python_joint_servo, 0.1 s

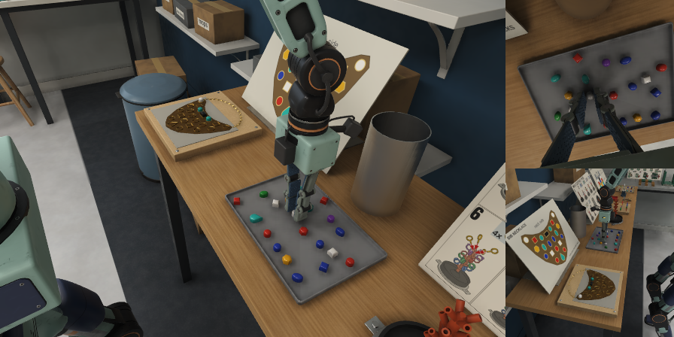R joints -4 43 -14 109 19 30 -17, 492 -58 29, 0 0 -100, -9 -100 0, 18. Torso joints 400. Base. Camera 163 -380 489, 44 64 -63, 83 -56 2
arm.servo_j([-0.067, 0.748, -0.236, 1.908, 0.324, 0.518, -0.302])
arm.gripper.move(0.018)
torso.move(0.400)
base.move(0.000, 0.000, 0.000)

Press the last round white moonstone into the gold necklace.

arm.gripper.move(0.000)
